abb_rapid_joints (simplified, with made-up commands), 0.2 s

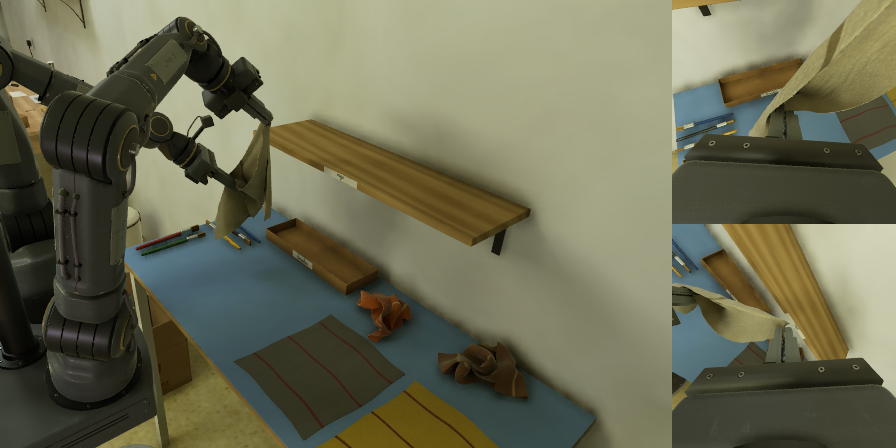R joints -50 8 -5 84 -49 69 -14, 480 -81 486, 74 -4 -67, 57 -48 66, 2. L joints 91 -22 106 119 37 13 -41, 480 50 282, 70 -31 -64, -41 -91 0, 2. Torso joints 522. Base. Camera -74 -911 784, 60 64 -48, 75 -66 6
T_ROB_R: MoveAbsJ [-49.9,8.1,-5.3,83.9,-49.1,68.5,-13.6], v10, fine, tool0;
T_ROB_R: g_MoveTo 1.9;
T_ROB_L: MoveAbsJ [90.7,-22.3,106.4,119.0,37.2,12.9,-40.7], v10, fine, tool0;
T_ROB_L: g_MoveTo 1.8;
Set_torso [522.5];
Set_base [0.0,0.0,0.0];

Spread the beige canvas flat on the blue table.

T_ROB_R: MoveAbsJ [-48.9,6.1,-5.9,86.9,-48.1,65.4,-11.0], v60, fine, tool0;
T_ROB_R: g_MoveTo 0.0;
T_ROB_L: MoveAbsJ [89.4,-23.4,100.5,115.0,33.7,23.4,-39.8], v150, fine, tool0;
T_ROB_L: g_MoveTo 0.3;
Set_base [0.0,0.1,0.0];
